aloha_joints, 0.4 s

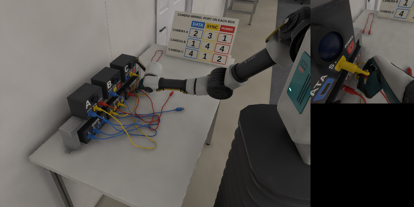R joints 26 25 54 -6 -59 115, 550 -548 19, 56 8 -83, -26 -93 -26, 2, tips 18 34 106, 18 57 108, 7 45 63, -10 43 56, -22 42 51. Torso joints 452. Base. Camera 356 435 722, 8 -78 -62, -99 -11 1
[0.445, 0.431, 0.945, -0.106, -1.027, 2.014, 0.02, 0.018, 0.034, 0.106, 0.018, 0.057, 0.108, 0.007, 0.045, 0.063, -0.010, 0.043, 0.056, -0.022, 0.042, 0.051, 0.452, 0.000, 0.000, 0.000]

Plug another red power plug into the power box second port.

[0.446, 0.410, 0.959, -0.127, -1.037, 2.027, 0.00, 0.019, 0.038, 0.105, 0.019, 0.052, 0.105, 0.007, 0.046, 0.062, -0.010, 0.043, 0.056, -0.022, 0.042, 0.051, 0.452, 0.000, 0.000, 0.000]
